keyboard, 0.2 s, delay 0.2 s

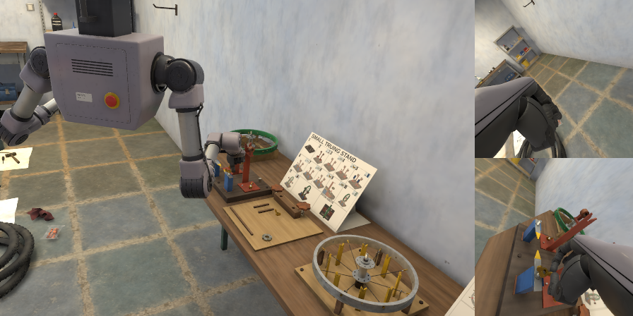R 27 743 1449, 12 99 5, 6 -6 100, 0, tips 15 39 108, 21 52 109, 5 45 62, -12 43 56, -28 40 51. L -688 588 1617, 0 100 0, 17 0 -99, 0, tips 21 -44 81, 20 -47 125, 5 -44 74, -11 -40 66, -27 -38 60. Base. Camera 871, 3 42 90, 100 -6 0

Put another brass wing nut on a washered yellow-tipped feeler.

R> d1 f4 s1 thumb 1 4 -2 index -1 -4 -3 middle 0 0 1 ring 0 0 1
